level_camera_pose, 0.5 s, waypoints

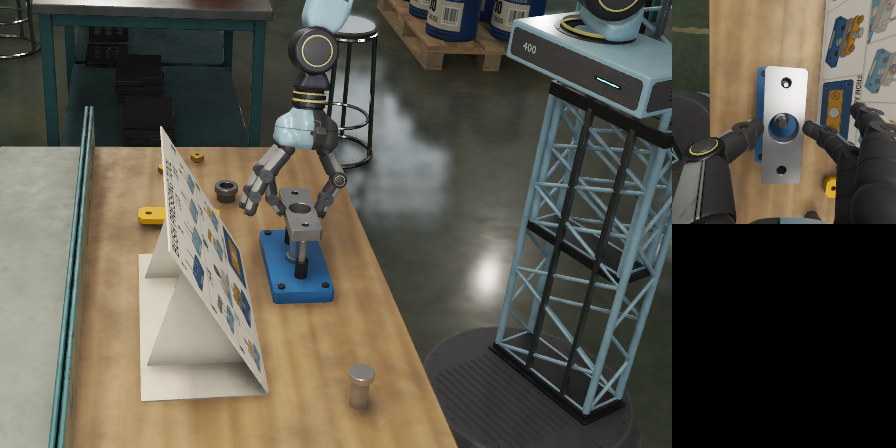R 7 788 1470, 0 95 -32, -98 -7 -20, 49, tips 0 -38 175, 30 95 176, 0 35 178, -30 96 176. Camera 928, 4 49 87, 100 -9 0
R502697617500595468402493480049t500500500i500500500m500500500r500500500

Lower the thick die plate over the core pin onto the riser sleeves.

R502703618499595468402493480035t500526492i500501500m500463486
